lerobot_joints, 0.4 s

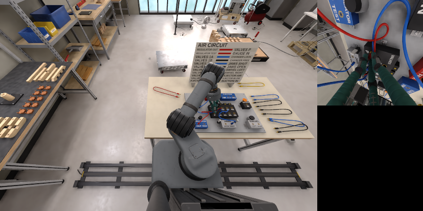R joints -26 63 65 77 -56 60 17, 452 -302 68, -36 -35 -86, 56 66 -50, 15. Torso joints 847. Base. Head 0 57. Camera 9 170 835, 54 0 -84, 0 -100 0
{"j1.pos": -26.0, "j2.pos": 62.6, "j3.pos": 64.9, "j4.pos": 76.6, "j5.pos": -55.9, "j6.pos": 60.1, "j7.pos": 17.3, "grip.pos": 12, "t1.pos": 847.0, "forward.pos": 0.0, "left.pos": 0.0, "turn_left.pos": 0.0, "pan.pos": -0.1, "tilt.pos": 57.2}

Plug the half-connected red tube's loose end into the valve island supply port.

{"j1.pos": -23.8, "j2.pos": 65.6, "j3.pos": 61.0, "j4.pos": 80.4, "j5.pos": -44.6, "j6.pos": 52.5, "j7.pos": 9.1, "grip.pos": 0, "t1.pos": 846.7, "forward.pos": 0.0, "left.pos": 0.0, "turn_left.pos": 0.0, "pan.pos": -0.1, "tilt.pos": 57.2}
